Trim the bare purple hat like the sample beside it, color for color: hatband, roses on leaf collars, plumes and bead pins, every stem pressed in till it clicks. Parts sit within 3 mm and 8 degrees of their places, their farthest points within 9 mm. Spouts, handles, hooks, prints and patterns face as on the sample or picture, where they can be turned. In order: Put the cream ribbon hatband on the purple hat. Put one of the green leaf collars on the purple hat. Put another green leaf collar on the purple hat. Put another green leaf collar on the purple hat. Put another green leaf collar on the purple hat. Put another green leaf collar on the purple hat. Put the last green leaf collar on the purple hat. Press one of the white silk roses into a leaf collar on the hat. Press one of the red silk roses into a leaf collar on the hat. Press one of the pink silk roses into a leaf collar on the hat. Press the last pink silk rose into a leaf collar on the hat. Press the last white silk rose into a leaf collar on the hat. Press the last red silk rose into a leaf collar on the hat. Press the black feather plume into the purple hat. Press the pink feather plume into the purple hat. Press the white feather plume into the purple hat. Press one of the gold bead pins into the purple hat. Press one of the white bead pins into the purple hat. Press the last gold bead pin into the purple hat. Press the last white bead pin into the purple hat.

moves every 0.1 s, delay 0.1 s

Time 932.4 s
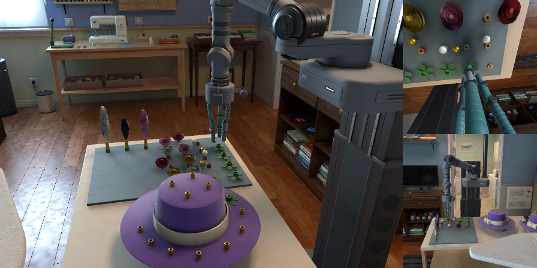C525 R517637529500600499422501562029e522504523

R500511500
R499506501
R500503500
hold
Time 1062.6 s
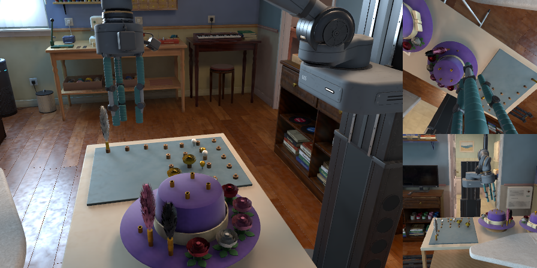C525 R458577425503598482400504507043e513492446

R475509556505504507500
R475510556505504507500
R475509557505505507500
R475509556505505507500
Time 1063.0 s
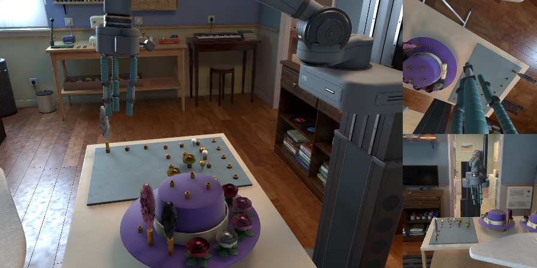C525 R447581450492599489401494513043e510494456

R476509556505504507500
R476509556505504508500e492513524
R475509556504504508500e493516525
R475509556504504508500
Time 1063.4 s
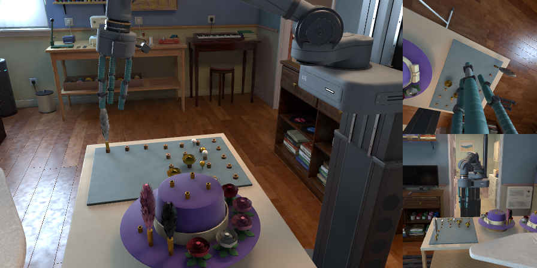C525 R436585475482598497403483519043e506499467

R475509556504504508500
R475509555504504508500
R476509553504504508500
R479508548504503507500
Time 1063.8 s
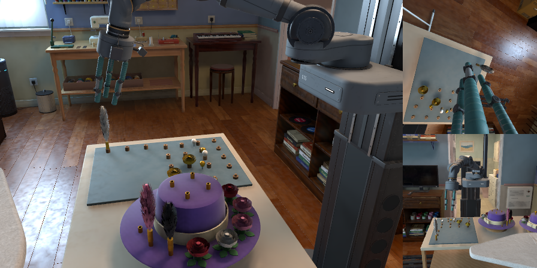C525 R425589500471596504407471523043e502506480

R481508540503503506500
R484508532502502505500e494520518
R487510525502502504500e496519513
R493512514
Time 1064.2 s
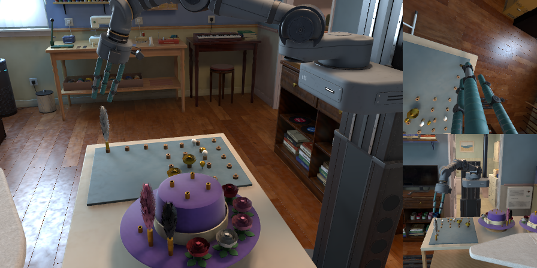C525 R417593518464593509411463526043e498514491

R497512504
R500507499500500501500
hold
R500500499
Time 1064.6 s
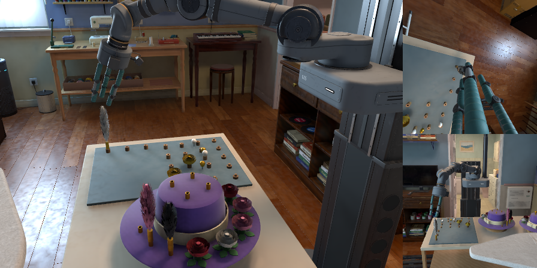C525 R415598522462592511412460526043e497518493

R500500501
hold
hold
R500506501
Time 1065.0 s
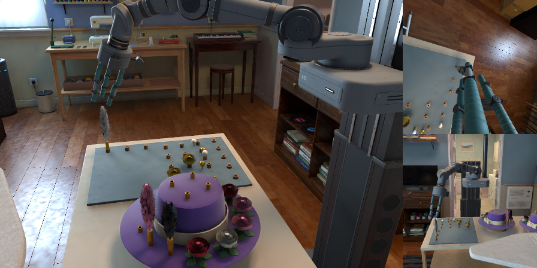C525 R415598522462592511412460526043e497518493

R500515502501500501500
R499528502
R499538500500500500500
R499542499
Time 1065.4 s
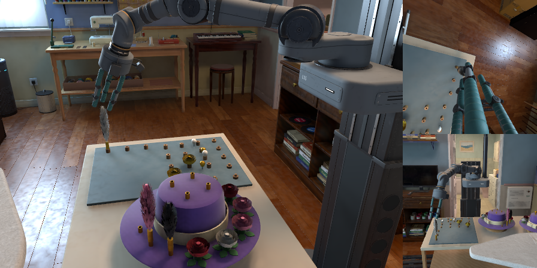C525 R415604523461591511412459526043e497522493

R500541500
R500531500
R500519500
R500509500
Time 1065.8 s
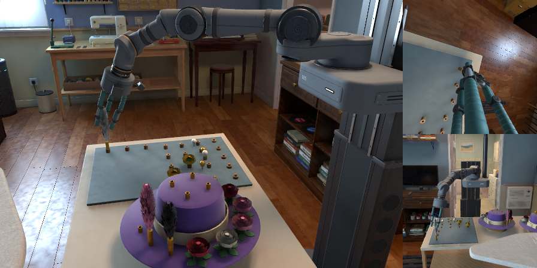C525 R415621522462592511412460526043e495533494

R500504500
hold
hold
hold
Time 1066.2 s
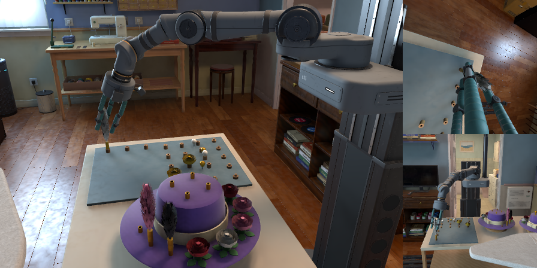C525 R415624522461591511412460526043e495534495

R500500500500500500476
hold
hold
hold
hold
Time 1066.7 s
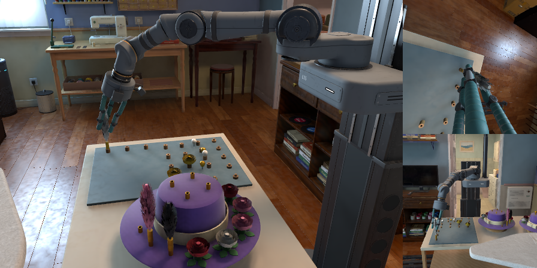C525 R415624522461591511412460526028e495534495

hold
hold
R500500500500500500490
hold
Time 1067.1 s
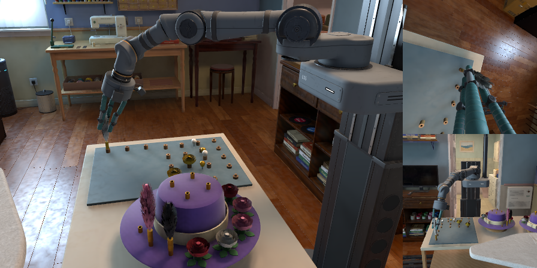C525 R415624522461592511412460526026e495534495

hold
hold
hold
R500495500
R501489498
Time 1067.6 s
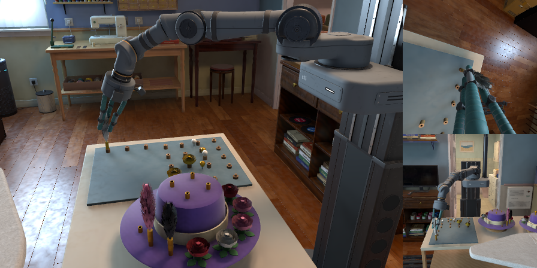C525 R415624522461592511412460526026e495534495

R505485488e506490486
R510486476
R516488461
R520489451
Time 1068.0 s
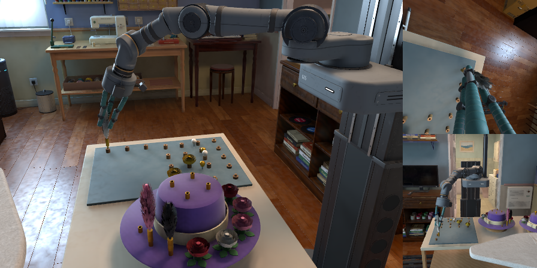C525 R418618515461591511413459526026e498530489

R522491447
R523491447
R523492447
R523492446
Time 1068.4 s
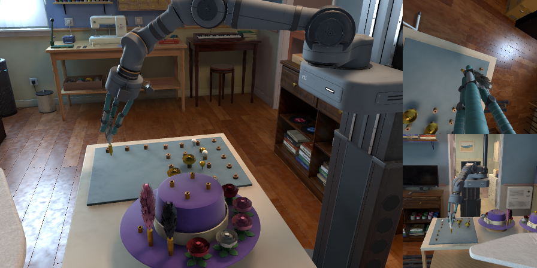C525 R428613492460591511413459526026e507521472

R522493446
R522492446e522489464
R523492446e522490465
R523492446500501499500e523491465
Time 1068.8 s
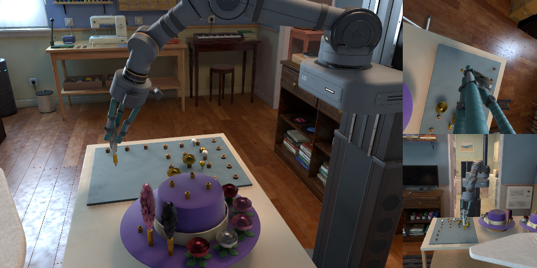C525 R438610469461591511412459526026e517514456

R522492446
R521493447
R522494446
R522492446
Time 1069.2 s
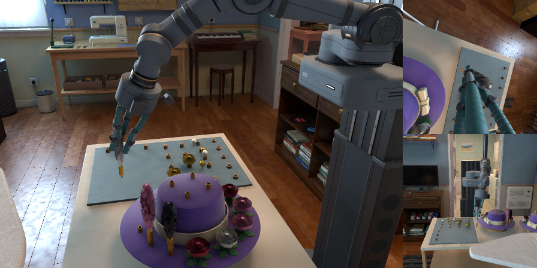C525 R448607445461591512412460527026e527510441

R523492446
R522491447e522499471
R522492447
R522493449
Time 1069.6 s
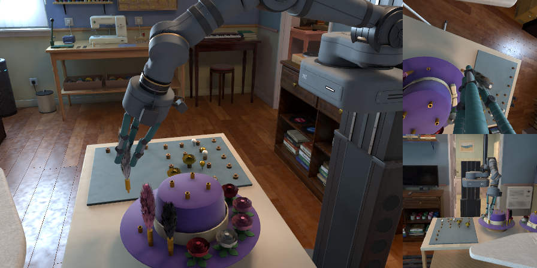C525 R458603422462592512412460527025e536508428

R518494454
R515498463
R513501470
R510503475499500500500
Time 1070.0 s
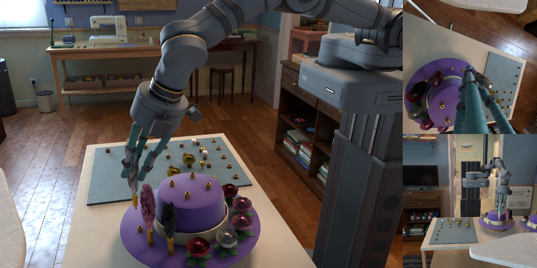C525 R466601403462592512412460527025e543508417

R506507485
R502510495
R500507500
hold
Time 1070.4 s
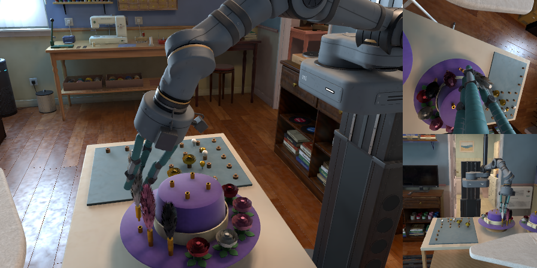C525 R468604398462592512412460527025e544510413

R500500500
hold
R500501500
R500504500
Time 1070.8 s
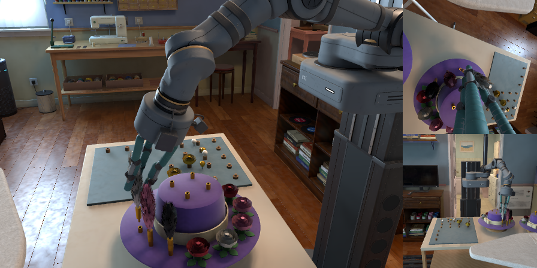C525 R468604398462592512412460527025e544510413

R500508501501500499500
R500509500
R500509500
R500508500
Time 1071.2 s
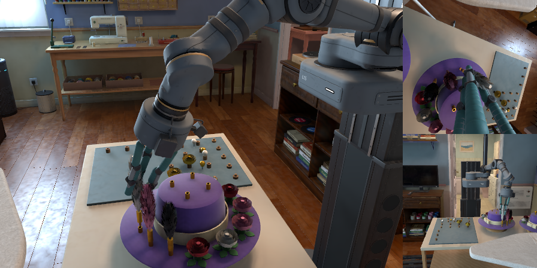C525 R468608398463592513412461527025e543512412

R500506500
R500504500
R500502500
hold
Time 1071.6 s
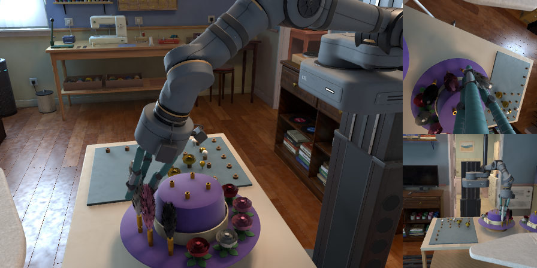C525 R468610398462592512412461527025e543514412

hold
R500504500
R500509500
R500510500
R500513501
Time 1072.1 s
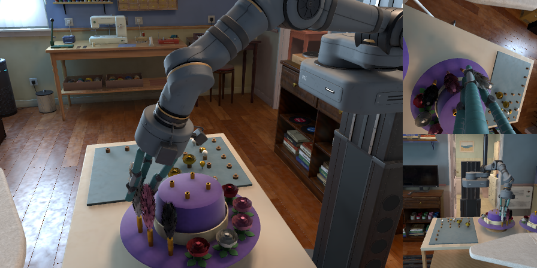C525 R468611398462592512412460527025e542515412

R500514501e499512500
hold
hold
hold
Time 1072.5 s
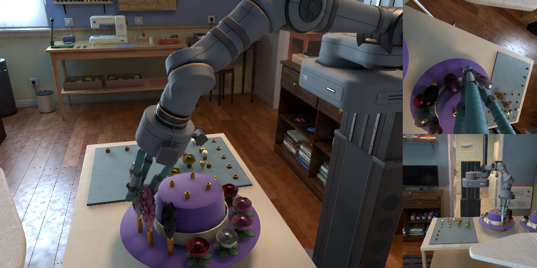C525 R468611398462592512412460526025e543516412

R500507501
R500502501500500499517
R500500501
hold
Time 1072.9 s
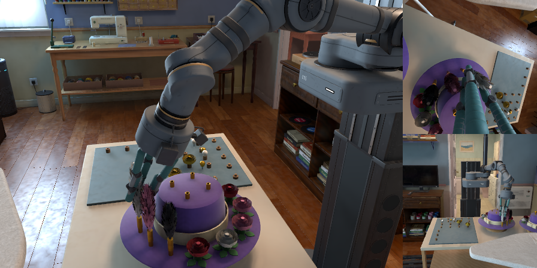C525 R468611398462592512412460526030e543515412

hold
hold
hold
hold
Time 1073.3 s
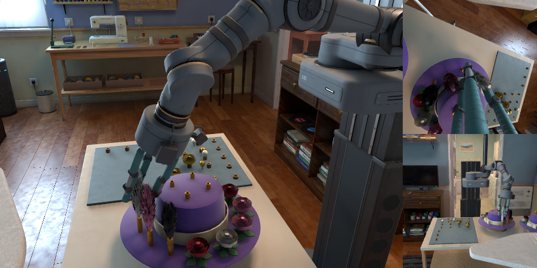C525 R468611398462592512412461527043e543515412

hold
R500494500
R500487500
R500476500
R501465501
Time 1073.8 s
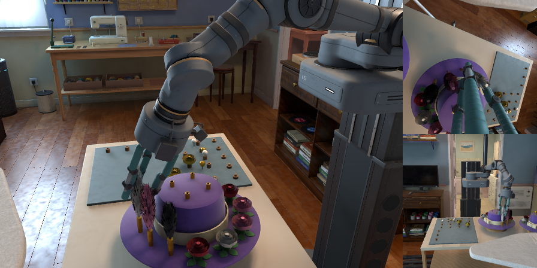C525 R468608398462592512412460526043e543513413

R501453503
R502445505499501499500
R504442509497501498500e509465513
R506445515496500497500e510467518
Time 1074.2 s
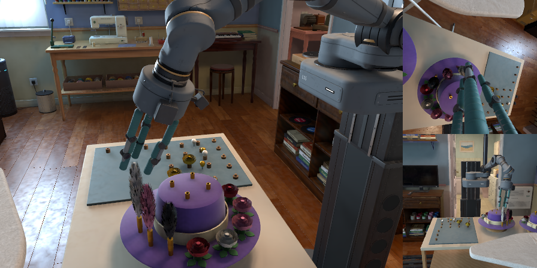C525 R468588399462592511412461527043e546500415

R510454526492500495500
R514468538489501493485
R516493546487501491500
R518517548486501490500
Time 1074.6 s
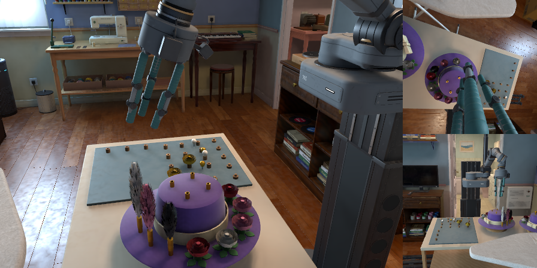C525 R473568410468595501410470532043e551485427

R517532547487501491500
R517536545489501492500
R517537545491502492500e488514534
R517536545494502492500
